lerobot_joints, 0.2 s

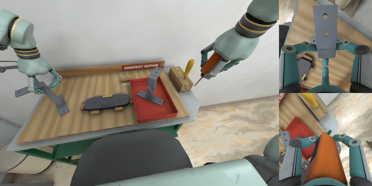R joints 130 64 -91 127 -119 132 -6, 372 -320 1099, 28 -8 -96, -90 -36 -23, 41, tips 0 -28 145, 28 16 146, -23 12 146. L joints 112 51 -102 93 -132 137 50, 479 368 994, -13 20 -97, 49 87 12, 41, tips 0 35 135, 26 -15 133, -18 -10 133. Torso joints 283. Base. Head -8 48. Camera 103 -12 1316, 66 -10 -75, -15 -99 0
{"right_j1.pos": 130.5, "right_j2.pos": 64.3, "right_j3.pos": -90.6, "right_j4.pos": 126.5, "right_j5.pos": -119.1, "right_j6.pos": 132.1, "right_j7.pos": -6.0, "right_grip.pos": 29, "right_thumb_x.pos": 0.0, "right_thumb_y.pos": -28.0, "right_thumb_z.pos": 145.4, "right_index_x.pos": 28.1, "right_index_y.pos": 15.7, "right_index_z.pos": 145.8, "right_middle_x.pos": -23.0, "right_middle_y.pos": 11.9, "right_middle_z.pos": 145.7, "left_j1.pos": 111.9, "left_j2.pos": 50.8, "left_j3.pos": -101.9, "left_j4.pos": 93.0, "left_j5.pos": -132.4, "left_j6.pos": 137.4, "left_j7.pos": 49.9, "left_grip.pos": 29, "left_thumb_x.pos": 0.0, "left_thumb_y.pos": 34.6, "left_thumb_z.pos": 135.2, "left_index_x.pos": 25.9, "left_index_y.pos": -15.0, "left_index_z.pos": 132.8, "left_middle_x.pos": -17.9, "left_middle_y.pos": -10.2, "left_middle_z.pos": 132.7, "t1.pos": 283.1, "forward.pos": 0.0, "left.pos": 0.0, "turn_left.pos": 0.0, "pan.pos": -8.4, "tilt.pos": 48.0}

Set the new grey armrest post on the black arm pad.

{"right_j1.pos": 130.6, "right_j2.pos": 64.3, "right_j3.pos": -90.5, "right_j4.pos": 126.5, "right_j5.pos": -119.0, "right_j6.pos": 132.2, "right_j7.pos": -6.1, "right_grip.pos": 19, "right_thumb_x.pos": 0.0, "right_thumb_y.pos": 1.2, "right_thumb_z.pos": 129.5, "right_index_x.pos": -10.7, "right_index_y.pos": -5.5, "right_index_z.pos": 120.8, "right_middle_x.pos": 13.9, "right_middle_y.pos": -8.1, "right_middle_z.pos": 118.6, "left_j1.pos": 111.9, "left_j2.pos": 50.8, "left_j3.pos": -101.9, "left_j4.pos": 93.0, "left_j5.pos": -132.4, "left_j6.pos": 137.4, "left_j7.pos": 49.9, "left_grip.pos": 27, "left_thumb_x.pos": 0.0, "left_thumb_y.pos": 33.8, "left_thumb_z.pos": 134.9, "left_index_x.pos": 25.9, "left_index_y.pos": -14.6, "left_index_z.pos": 132.7, "left_middle_x.pos": -13.4, "left_middle_y.pos": -7.7, "left_middle_z.pos": 132.7, "t1.pos": 283.2, "forward.pos": 0.1, "left.pos": 0.0, "turn_left.pos": 0.0, "pan.pos": -8.4, "tilt.pos": 48.0}
